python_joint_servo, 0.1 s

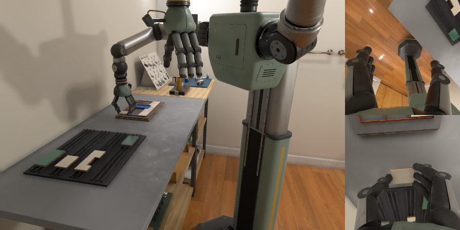R joints 99 73 -117 103 -73 1 -23, 443 -451 86, -3 3 -100, -79 62 4, 46, tips 0 -31 145, 23 31 146, 0 32 147, -23 30 146. L joints 155 33 -129 115 -71 48 -109, 442 199 423, 0 0 -100, 0 -100 0, 126, tips 0 76 145, 23 -74 147, 0 -74 147, -23 -74 147. Torso joints 823. Base. Camera 742 821 537, -39 -85 -35, -91 41 0
right.servo_j([1.734, 1.273, -2.034, 1.791, -1.271, 0.015, -0.401])
right.gripper.move(0.046)
right.move_thumb(0.000, -0.031, 0.145)
right.move_index(0.023, 0.031, 0.146)
right.move_middle(0.000, 0.032, 0.147)
right.move_ring(-0.023, 0.030, 0.146)
left.servo_j([2.710, 0.579, -2.254, 2.011, -1.246, 0.833, -1.900])
left.gripper.move(0.126)
left.move_thumb(0.000, 0.076, 0.145)
left.move_index(0.023, -0.074, 0.147)
left.move_middle(0.000, -0.074, 0.147)
left.move_ring(-0.023, -0.074, 0.147)
torso.move(0.823)
base.move(0.000, 0.000, 0.000)

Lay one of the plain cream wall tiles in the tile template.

right.servo_j([1.744, 1.410, -2.030, 1.770, -1.303, 0.001, -0.554])
right.gripper.move(0.031)
right.move_thumb(0.000, -0.023, 0.143)
right.move_index(0.023, 0.027, 0.146)
right.move_middle(0.000, 0.027, 0.146)
right.move_ring(-0.023, 0.026, 0.145)
left.servo_j([2.710, 0.578, -2.254, 2.010, -1.246, 0.832, -1.900])
